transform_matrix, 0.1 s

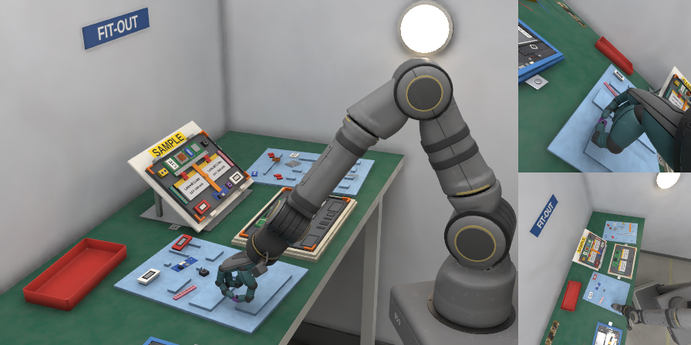R 465 -135 35, 4 5 -100, 73 -68 -1, 4, tips 15 26 91, 16 48 92, 6 37 55. Base. Camera 559 901 764, -13 -90 -41, -99 15 -3
matrix: 0.679 0.733 0.041 0.465 0.731 -0.680 0.053 -0.135 0.066 -0.006 -0.998 0.035; gripper: 0.004; thumb: 0.015 0.026 0.091; index: 0.016 0.048 0.092; middle: 0.006 0.037 0.055
base: 0.000 0.000 0.000

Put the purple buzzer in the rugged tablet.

matrix: 0.659 0.751 0.041 0.432 0.749 -0.661 0.050 -0.195 0.064 -0.002 -0.998 0.044; gripper: 0.000; thumb: 0.015 0.032 0.088; index: 0.017 0.042 0.089; middle: 0.006 0.037 0.054
